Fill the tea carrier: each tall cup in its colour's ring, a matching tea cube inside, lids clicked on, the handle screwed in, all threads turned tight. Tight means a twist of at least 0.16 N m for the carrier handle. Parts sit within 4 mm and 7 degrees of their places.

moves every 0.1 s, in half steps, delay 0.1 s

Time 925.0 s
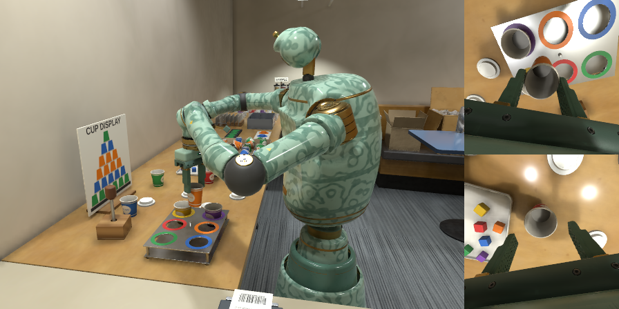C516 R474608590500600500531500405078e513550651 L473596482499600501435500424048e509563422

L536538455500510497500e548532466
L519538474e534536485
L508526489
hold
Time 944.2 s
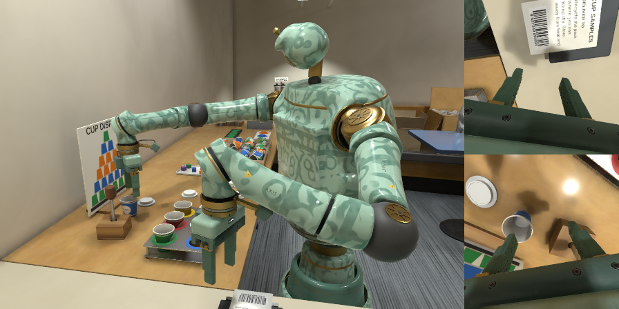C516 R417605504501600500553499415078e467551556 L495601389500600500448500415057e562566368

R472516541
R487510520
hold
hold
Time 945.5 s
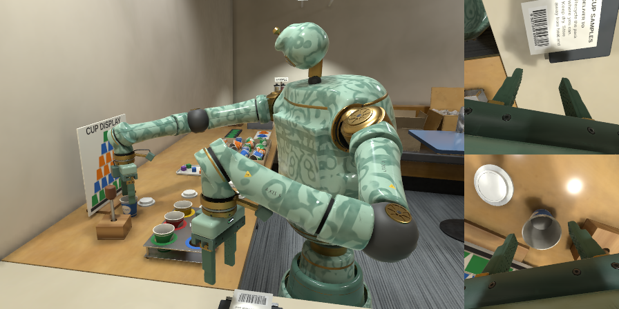C516 R412616512501600500553500415078e468557558 L495601389500600500448500415057e562566368

R501508498
hold
hold
R502498501500500500468
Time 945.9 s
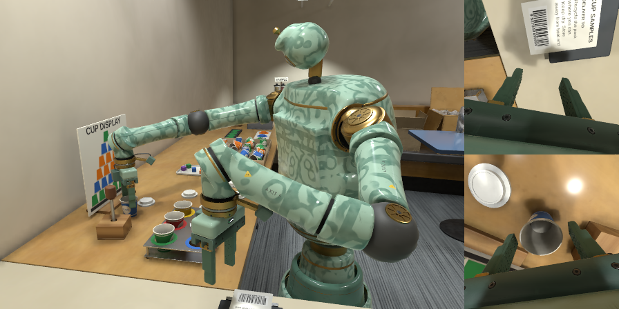C516 R412619512500600500553500415078e468558557 L495601389500600500448500415057e562566368

hold
R500498500
hold
hold
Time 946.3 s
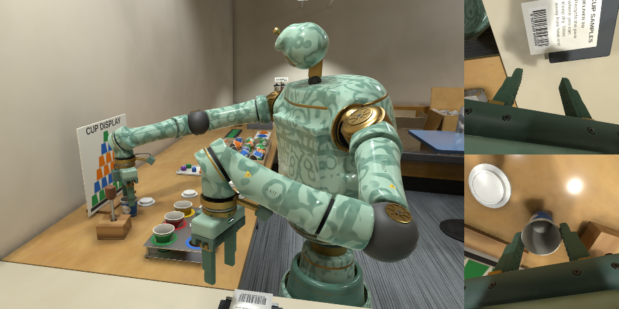C516 R412619512500600500553500415053e468558557 L495601389500600500448500415057e562566368

hold
hold
hold
R502482501
R503460500
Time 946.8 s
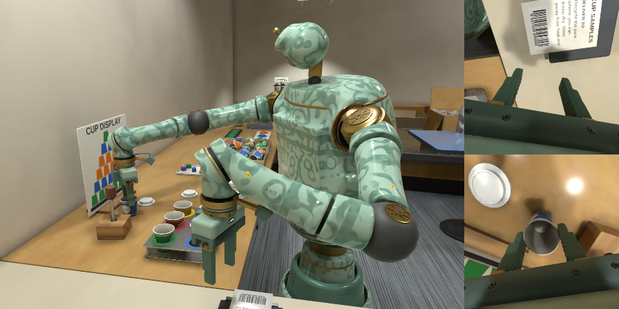C516 R412619512500600500553500415049e468558557 L495601389500600500448500415057e562566368

R508432493
R518416483
R536414469
R552430454
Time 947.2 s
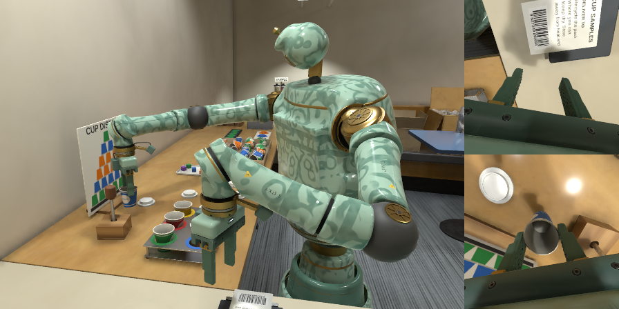C516 R413607510500600500553500415049e467552559 L495601389500600500448500415057e562566368

R567452440500500500500
R574472431
R580488427
R581496426
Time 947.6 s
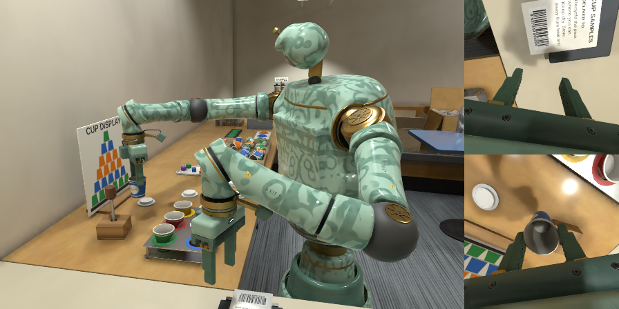C516 R426596499500600500553500415048e466546559 L495601389500600500448500415057e562566368

R582500427
R582500427
R580498427
R578498429
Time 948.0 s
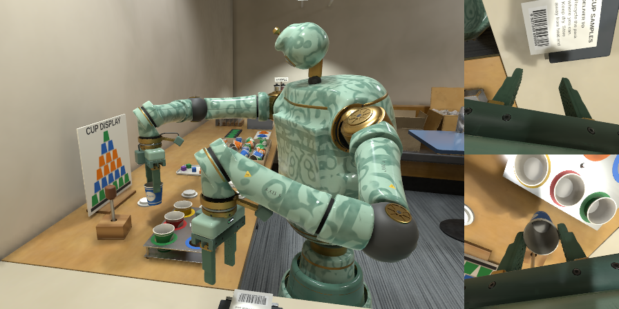C516 R443596483500600500553500415049e466544551 L495601389500600500448500415057e562566368

R580498427
R582500427
R581500428
R580506430
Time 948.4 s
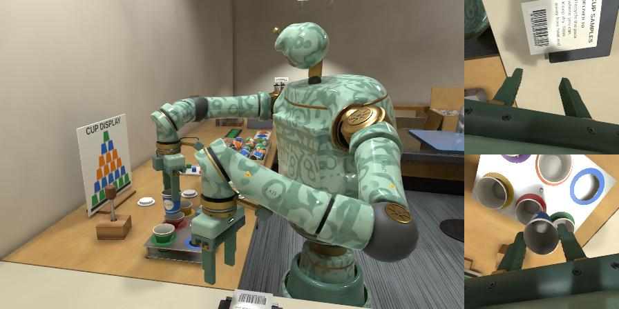C516 R459596468500600500553500415049e468542540 L495601389500600500448500415057e562566368

R576518432
R564532441
R542538461
R522536481
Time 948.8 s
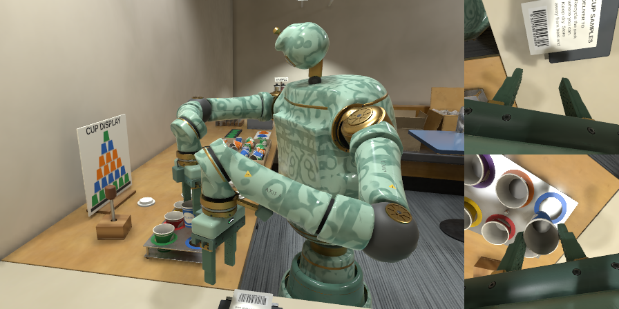C516 R475599454500600501553501415049e472543526 L495601389500600500448500415057e562566368

R506522495
hold
hold
hold
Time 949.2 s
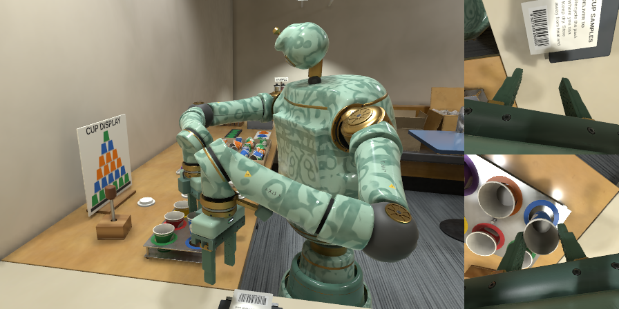C516 R478605452500600500553500415049e473546524 L495601389500600500448500415057e562566368

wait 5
R500510503
R500524503
R500540503
R500550500
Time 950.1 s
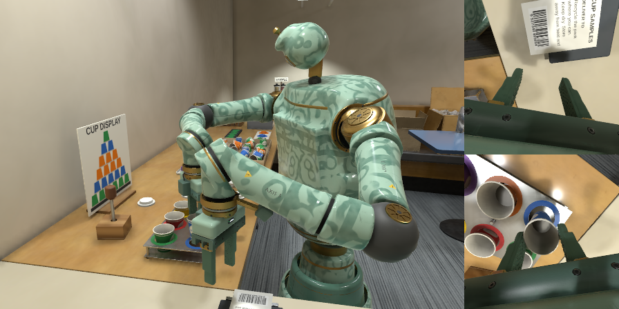C516 R477607452500600500553500415049e473548524 L495601389500600500448500415057e562566368

R501544498
R502532501
R502518501
R500508500500500500516
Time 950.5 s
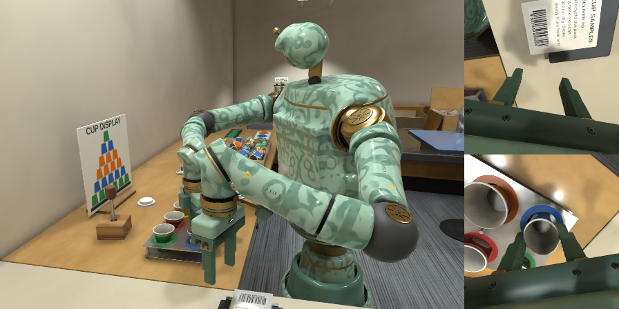C516 R477616452500600500553500415049e474553524 L495601389500600500448500415057e562566368

R500502500
hold
hold
hold
hold
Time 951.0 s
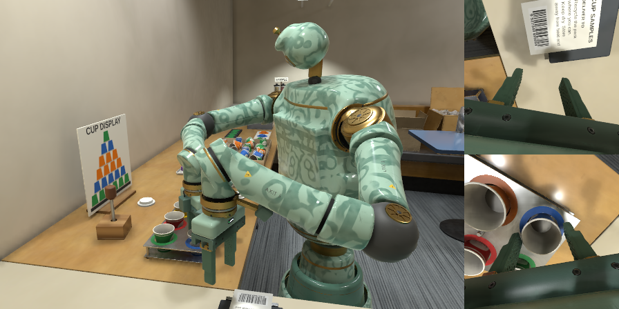C516 R477617452500600500553500415065e474554524 L495601389500600500448500415057e562566368

R502480501
R501460506
R498444529
R496442559
R493458590500492500500e469478587
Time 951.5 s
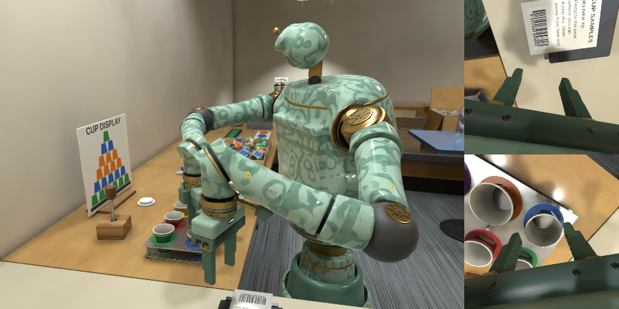C516 R477610454500600500553500415065e473550526 L495601389500600500448500415057e562566368

R492476607500486500468e472494604
R492492614500484500500
R490498613501486498500
R492500614501488498500
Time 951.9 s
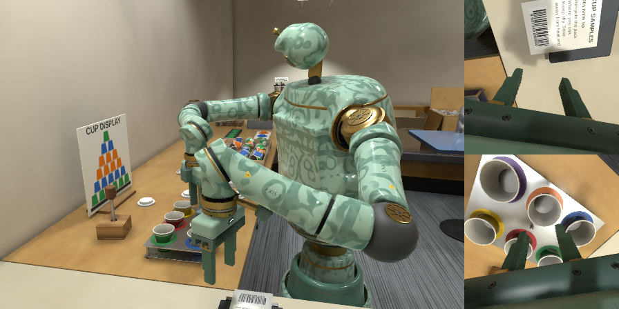C516 R475604474499600499559500419032e467547546 L495601389500600500448500415057e562567368

R492500614503488500500
R492500614503488500500
R491500616503488500500e523510615
R492500617501488498500
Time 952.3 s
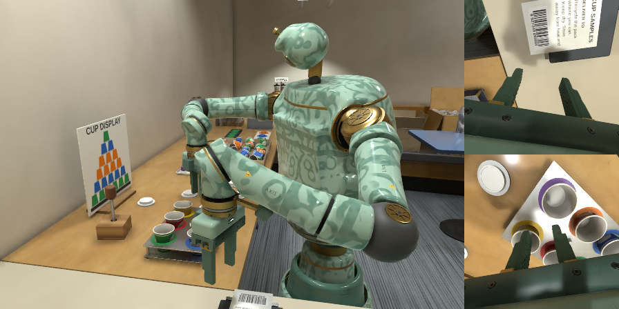C516 R474604497500600500566500425033e468547570 L495601389500600500448500415057e562567368

R491502618502486501500
R491502616502486501500
R492500614503488500500
R492500614501488498500
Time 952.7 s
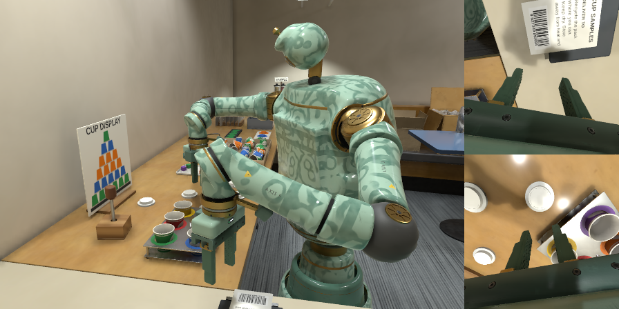C516 R472605521499600499573500432033e476548594 L495601389500600500448500415057e562567368

R492500617501488498500
R491500618503488500500
R492500614502488501500
R491500616502488501500
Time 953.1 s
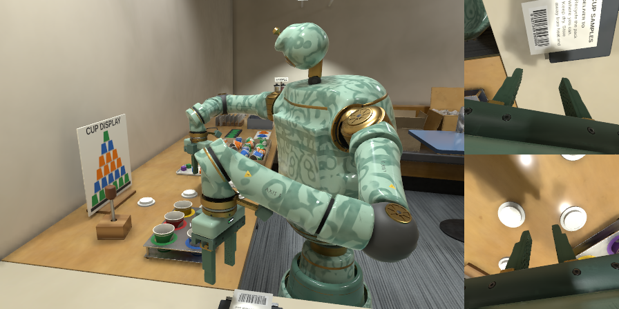C516 R470604545500600499578499438033e492547614 L495601389500600500448500415057e562567368

R492500614503488500500
R492500614503488500500
R492500614503488500500
R491498616502488501500
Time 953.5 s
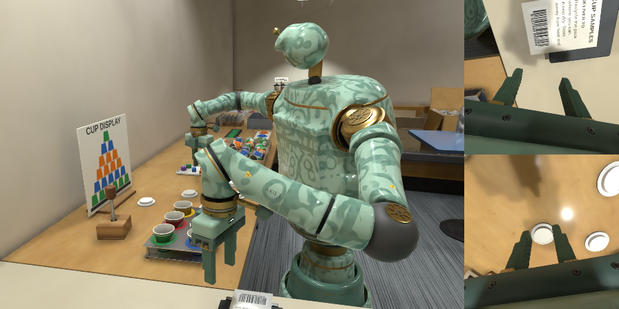C516 R468605568500600500584500445033e511544626 L495601389500600500448500415057e562567368

R493498612500488500500
R492500614500486500500
R491502611502484501500
R493510610503486500500e543496510
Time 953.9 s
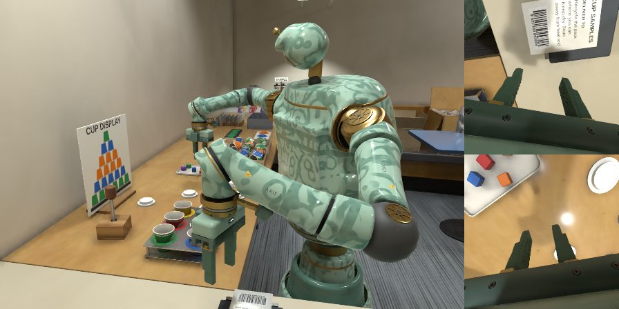C516 R466605592500600499588499453033e526540632 L495601389500600500448500415057e562567368

R494520598503490500500e528506506
R496528569e513506502
R497530540
R500520517
